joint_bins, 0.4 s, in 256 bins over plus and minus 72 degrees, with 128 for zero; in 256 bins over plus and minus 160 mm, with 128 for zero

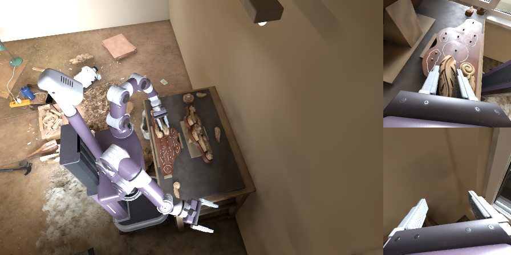R joints 48 -18 35 116 -52 -26 -134, 413 -465 1197, 82 -39 -41, -47 -87 -11, 94. L joints 47 22 72 68 -135 -63 -164, 318 259 872, 14 -77 -62, -98 -19 0, 37. Torso joints 732. Base. Camera 252 -675 2302, 15 52 -84, 97 -25 1

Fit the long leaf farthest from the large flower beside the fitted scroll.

128 128 128 128 128 128 128 255 128 129 128 127 129 129 127 73 128 128 128 128
